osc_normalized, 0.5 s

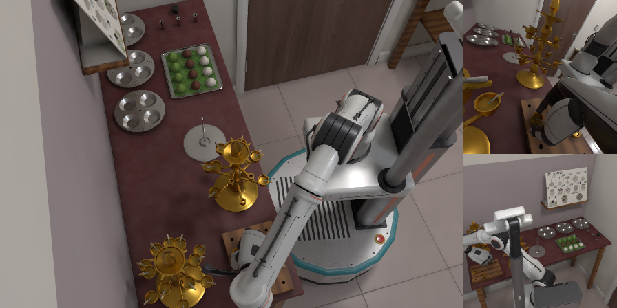R 453 357 56, 22 -14 -96, -45 -89 2, 14, tips 21 41 176, 22 90 178, 9 62 91, -14 58 81, -31 59 73. Base. Camera 497 717 1358, -3 -47 -88, -100 7 0

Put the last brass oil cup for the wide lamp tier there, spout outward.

[-0.041, -0.220, 0.311, -0.017, 0.002, -0.359, 1.00, 0.000, 0.000, 0.000, 0.000, 0.000, 0.000, 0.000, 0.006, -0.002, 0.000, 0.009, -0.002, 0.000, 0.000, 0.000, 0.000, 0.000, 0.000]
